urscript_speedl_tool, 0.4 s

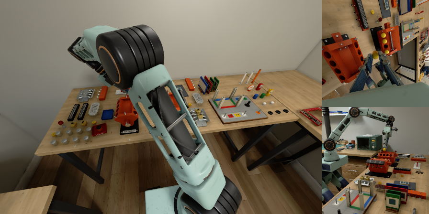R -126 397 488, 59 80 8, 80 -59 12, 22. Base. Camera 1393, 0 71 70, 100 0 0

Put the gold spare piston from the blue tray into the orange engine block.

speedl(in_tool([-0.033, 0.098, 0.201, -0.32, 0.01, 0.01]), a=5)
rq_move(228)
set_base([0.000, 0.000, 0.000])
